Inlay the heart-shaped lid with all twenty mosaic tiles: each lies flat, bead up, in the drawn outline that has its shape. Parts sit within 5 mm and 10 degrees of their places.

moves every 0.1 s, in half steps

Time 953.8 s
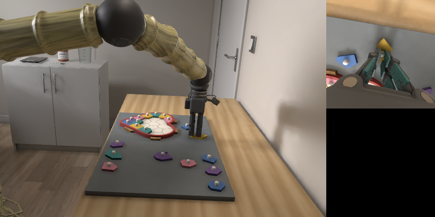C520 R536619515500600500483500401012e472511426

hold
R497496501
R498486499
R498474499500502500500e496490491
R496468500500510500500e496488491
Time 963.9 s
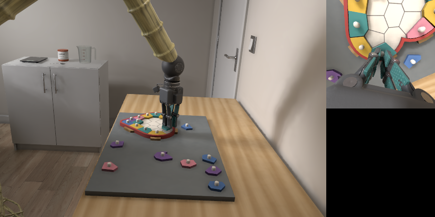C520 R511612521500600500579500562012e444462481

R500506500e502504501
R499502497e501502498
R499500497e501502498
Re502500501
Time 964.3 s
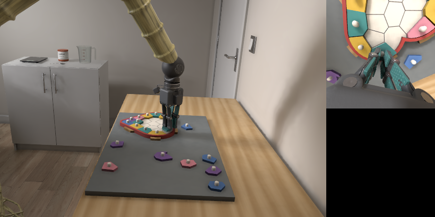C520 R511613520500600500578500562012e445463481

hold
hold
hold
hold
R496502502
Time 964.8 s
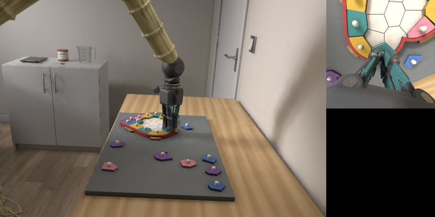C520 R511613520500600500578500562012e445462481

R495502504
R496504502
R497504501
R500508500
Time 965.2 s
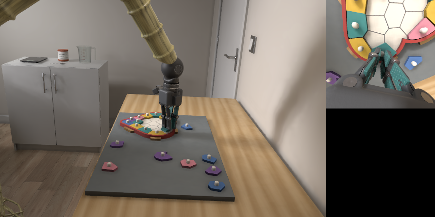C520 R510614521500600500578500562012e445463482

R500508500
R501508498
R503508495
R504506493
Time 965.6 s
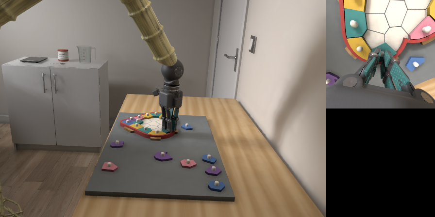C520 R511616520500600500578500562012e446464482

R502502497500500500510
R500500500500500500506
R499498502
hold
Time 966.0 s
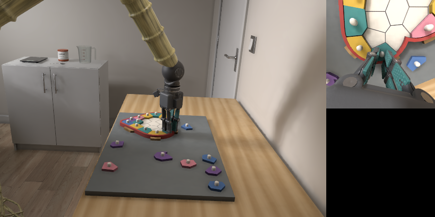C520 R511617520500600500578500562018e446465482

R500496500
R499486497
R498472496498500499512
R492470490
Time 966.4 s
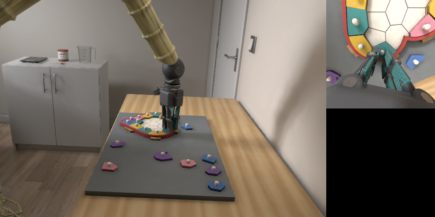C520 R511613519500600500578500562018e445462481

R484478480e491478477
R473482461500498500500e489472462
R461484442502496501500e484464459
R448486422499494502500e482460450
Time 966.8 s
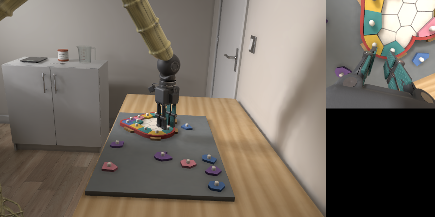C520 R505609511500600500577499563030e441456474

R438492408499494502500
R434498403500494500500
R434500396500494500500
R433498398499494502500
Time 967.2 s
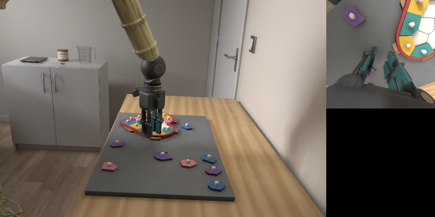C520 R491608490501600501574499567030e437447461

R432498395499494502500
R433500398499494502500e479474437
R435502401497494501500e479478439
R441502410497494501500e482482450
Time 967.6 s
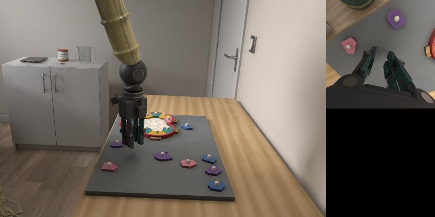C520 R476608467501600501571499570030e432440446

R448504422499494502500
R455514436
R465522447497498501500
R475522461497498501500
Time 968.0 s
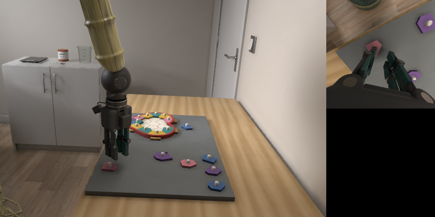C520 R466611452500600500569500573030e430439438

R483516475
R488510485500498500500
R494506491
R498504496
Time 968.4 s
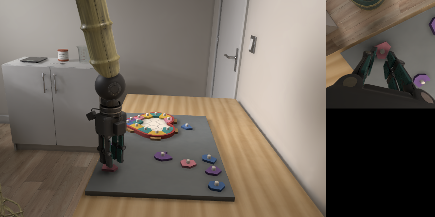C520 R463614447500600500568500574030e432441437

hold
hold
R501498503
hold
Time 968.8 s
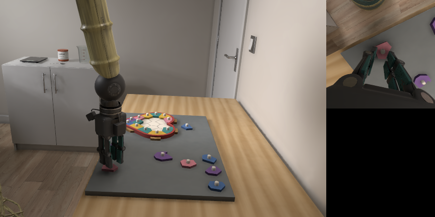C520 R463614447500600500568500574030e432441437

hold
hold
hold
hold
R501510503
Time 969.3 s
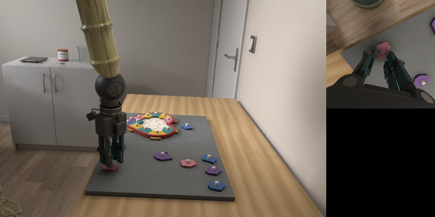C520 R463615448500600500568500574030e432441437

R502518504
R502518501
R498512499500500500492
R498506499
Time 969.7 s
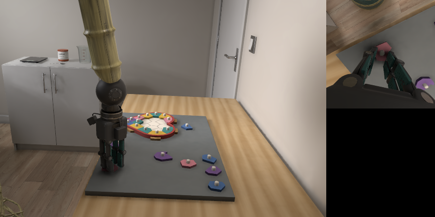C520 R463618448500600500568500574023e435443439

hold
R499502502
R499500502500500500478
hold
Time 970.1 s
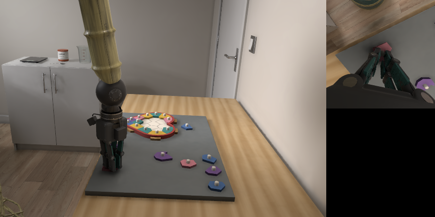C520 R464618448500600500568500574012e435444439

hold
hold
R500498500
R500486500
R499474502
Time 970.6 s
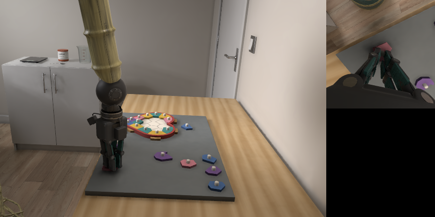C520 R464617448500600500568500574012e434443438

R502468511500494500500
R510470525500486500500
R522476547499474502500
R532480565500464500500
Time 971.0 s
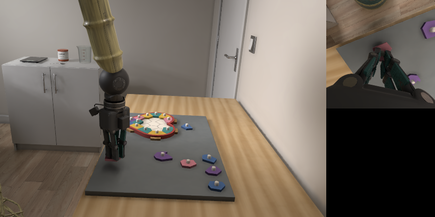C520 R466611454500600500559500581012e430439439

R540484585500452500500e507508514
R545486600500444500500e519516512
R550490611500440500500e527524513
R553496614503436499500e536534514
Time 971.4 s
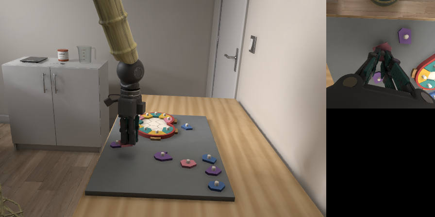C520 R476608475500600499522501598012e434442443

R552500612503436499500e540540511
R553500614503436499500e545546512
R553502614503438499500e547550516
R550504611503440499500e546552520
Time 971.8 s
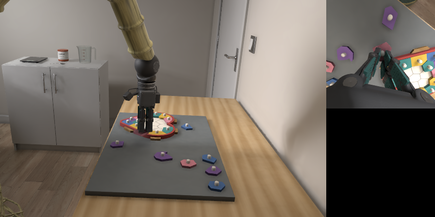C520 R488608500500600499473501596012e443452447

R545504600503444499500e542552520
R541504588503450499500e536550521
R532506573501460498500e532544520
R525510557501468498500e526538519
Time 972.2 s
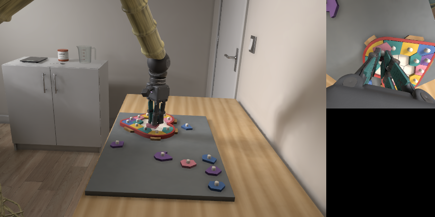C520 R497609520500600499439501580012e452463452

R520514543503476499500
R514512530503484499500
R507510519501490498500
R502510508500494500500
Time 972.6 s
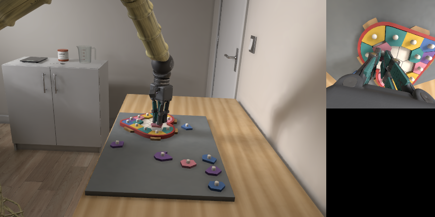C520 R501612527500600500429500570012e455468455

R501508503
R502504501
R500502500
hold
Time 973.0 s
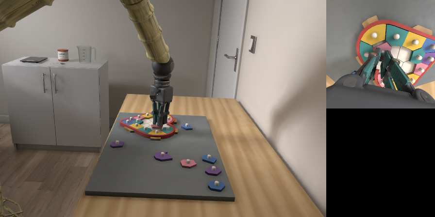C520 R501613527500600500428500569012e456470456

R499500497
hold
R500500500
hold
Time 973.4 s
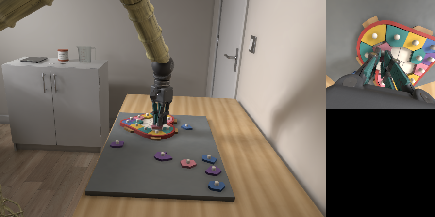C520 R501613527500600500428500569012e456470456

hold
hold
R500500500
R502502501
R501504503
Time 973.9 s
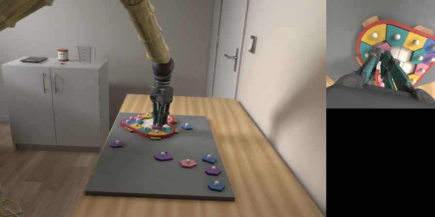C520 R501614527500600500428500569012e456470456

R499506502
R500508500
R500508500
R499508497
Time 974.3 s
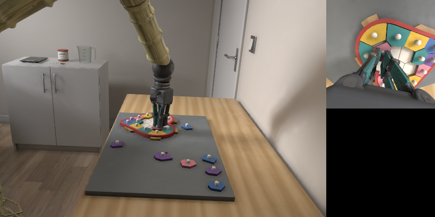C520 R501615527500600500428500569012e457471457

R497508493
R497506493
R499502497500500500510
R500500500500500500506
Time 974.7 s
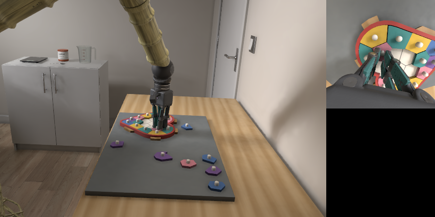C520 R501617526500600500428500569021e457471456

hold
hold
R498496499
R498484499
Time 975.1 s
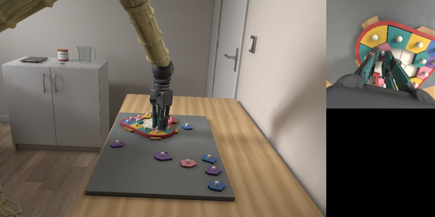C520 R501616526500600500428500569018e457471456

R501472498500500500512
R505472492
R513476480500502500500
R526482460500506500500e500496460
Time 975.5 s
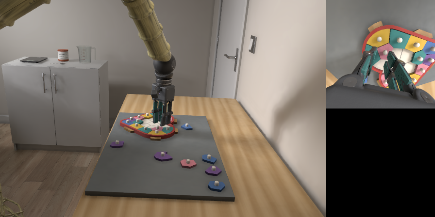C520 R503610523500600500429500570030e455468453

R537484438500508500500e504500446
R550490418500512500500e505504437
R560494403500514500500e505508429
R563498398500514500500e506514428
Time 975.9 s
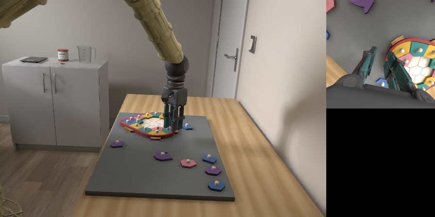C520 R515608503500600500436499577030e456469438

R565498394498514499500e505516429
R566498393498514499500
R563498393500514500500
R562500395498514499500e503522440
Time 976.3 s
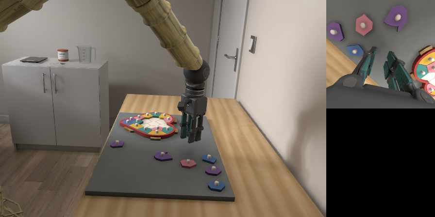C520 R529608479500600501445499583030e457473422

R562502400498514499500e504526446
R556502408498512499500e504526453
R550504418498510499500
R540512433498508499500
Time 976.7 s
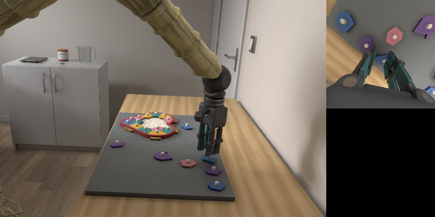C520 R541609459500600500452500588030e458479411

R533520448498508499500
R525522461
R517518473501504498500
R508510484
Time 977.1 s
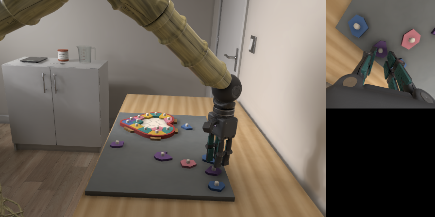C520 R547614451500600500456499590030e459485408

R503504492498502499500
R500500500
R500500504
hold
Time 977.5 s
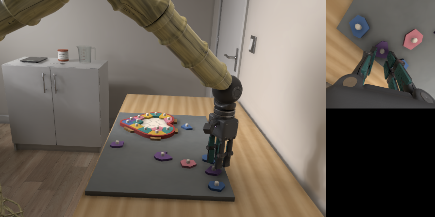C520 R547615451500600500456500590030e460485408

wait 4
R497498501
hold
hold
hold
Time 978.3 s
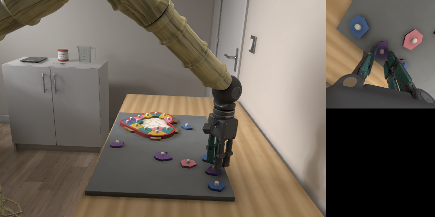C520 R547615451500600500456500590030e460485408

R499506502
R499516502
R498516499
R498512499500500500492
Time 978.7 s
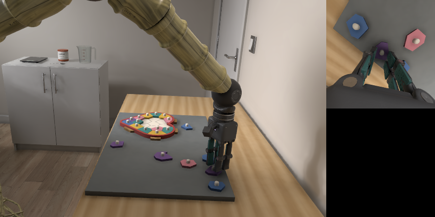C520 R547617450500600499456500590030e460486409

hold
R497500501
hold
R501500503
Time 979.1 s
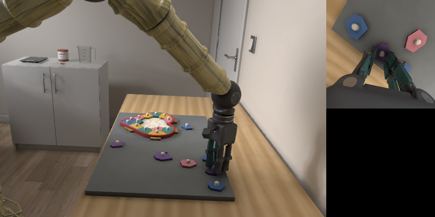C520 R546618450500600500456500590030e461487409

hold
R498498499
hold
R498498503500500500478
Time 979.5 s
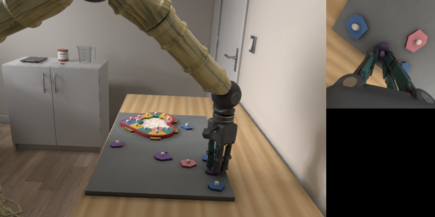C520 R546618450500600500456500590022e461487409

hold
hold
hold
R498498499
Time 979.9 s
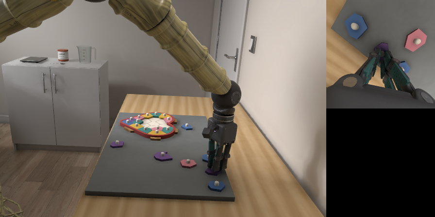C520 R546618451500600500456500590012e461487409

R500486500e494498487
R498472503500498500500e491490487
R492468512500490500500
R485470524500480500500
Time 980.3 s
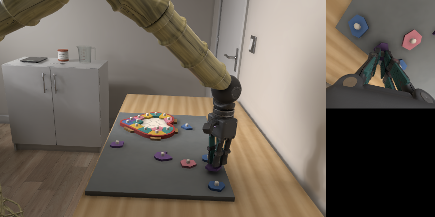C520 R546614452500600500453500588012e459485408

R476476542500462500500
R466480561500444500500
R453482584500426500500e497492508
R444486599500414500500e502498511
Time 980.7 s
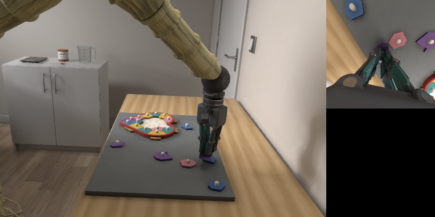C520 R539609465500600500421500562012e458482409

R441490607500406500500e507502519
R440494609502402501500
R439498610502402501500
R440498609502402501500
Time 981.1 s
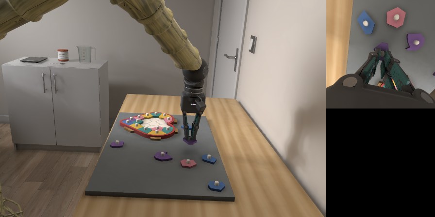C520 R526608489500600499400500492012e460482415

R440498609502402501500e516516539
R439498610502402501500e516518541
R439502610502402501500e516518549
R441502612502402501500e517520556
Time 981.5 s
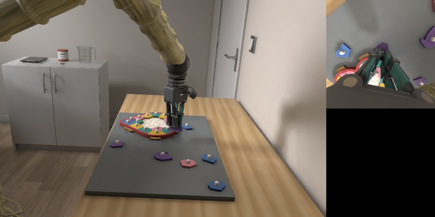C520 R513608514500600499434499425012e464485426

R441502607502404501500e516520557
R443502604503406499500e513520558
R447502594503416499500e511520557
R453502584502424501500e509520553
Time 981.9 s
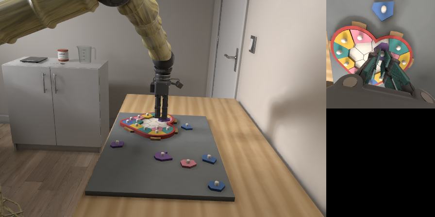C520 R500609537500600500498500400012e467489439

R462506571502436501500e508520548
R469512556500450500500e507520540
R476514542501464498500
R483514530503474499500
